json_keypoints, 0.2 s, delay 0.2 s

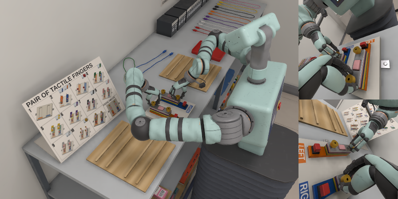R 385 -45 919, -2 -1 -100, 84 55 -2, 21, tips 12 22 105, 18 55 105, 3 57 106. L 471 60 919, 0 1 -100, 66 75 1, 22, tips 12 -22 105, 18 -56 106, 3 -57 106. Base. Camera 11 926 1847, 36 -64 -68, -87 -50 1
{"right": {"points": [387.4, -43.7, 1039.4, 368.2, -56.2, 919.8, 402.8, -33.5, 919.0], "thumb": [12.0, 22.2, 104.6], "index": [18.0, 55.2, 105.1], "middle": [3.2, 57.3, 105.6]}, "left": {"points": [470.5, 58.6, 1038.7, 484.7, 75.5, 918.9, 456.6, 43.8, 918.5], "thumb": [11.8, -22.0, 104.7], "index": [18.2, -56.5, 105.6], "middle": [3.5, -57.5, 105.8]}, "base": [0.0, 0.0, 0.000]}

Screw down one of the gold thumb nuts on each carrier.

{"right": {"points": [386.2, -46.1, 1039.7, 383.8, -69.6, 919.8, 388.4, -23.6, 919.6], "thumb": [12.1, 20.3, 104.5], "index": [18.0, 58.4, 105.1], "middle": [3.2, 58.7, 105.5]}, "left": {"points": [469.9, 58.3, 1038.9, 466.5, 81.9, 919.0, 474.3, 35.4, 918.9], "thumb": [11.9, -20.1, 104.6], "index": [18.2, -59.0, 105.5], "middle": [3.5, -59.0, 105.1]}, "base": [0.0, 0.2, 0.000]}
